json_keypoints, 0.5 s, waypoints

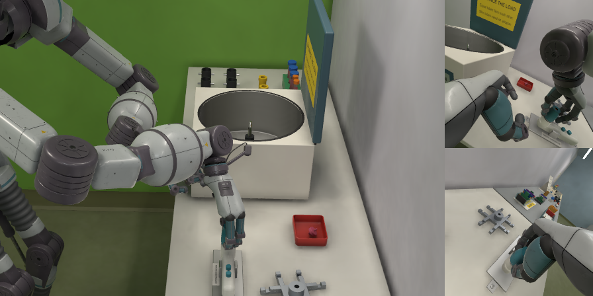R 765 -90 98, 0 0 -100, 54 -84 0, 35, tips 20 27 153, 30 83 154, 5 83 154. L 634 12 146, 61 -50 -61, -63 -77 0, 24, tips 24 -28 133, 25 -89 135, 9 -54 93. Base. Camera 1110 -1410 1215, -23 82 -53, 96 29 3
{"right": {"points": [764.9, -90.2, 218.4, 750.1, -66.7, 98.5, 779.7, -113.1, 98.4], "thumb": [19.6, 27.4, 153.1], "index": [30.1, 83.1, 154.1], "middle": [5.2, 82.8, 154.3]}, "left": {"points": [561.2, 72.0, 219.3, 620.5, -5.2, 145.9, 648.2, 28.6, 145.7], "thumb": [24.1, -27.5, 133.4], "index": [24.8, -89.2, 134.9], "middle": [8.6, -53.9, 92.7]}, "base": [0.0, 0.0, 0.000]}

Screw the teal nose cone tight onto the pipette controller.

{"right": {"points": [765.3, -89.5, 218.3, 737.9, -72.6, 98.3, 793.1, -105.3, 98.2], "thumb": [20.9, 25.5, 153.1], "index": [30.1, 89.1, 154.0], "middle": [5.2, 89.4, 154.3]}, "left": {"points": [560.9, 71.9, 219.5, 620.3, -5.4, 146.1, 647.9, 28.4, 145.9], "thumb": [24.1, -27.5, 133.6], "index": [24.8, -89.3, 134.8], "middle": [8.6, -54.0, 91.9]}, "base": [-0.1, 0.0, 0.000]}
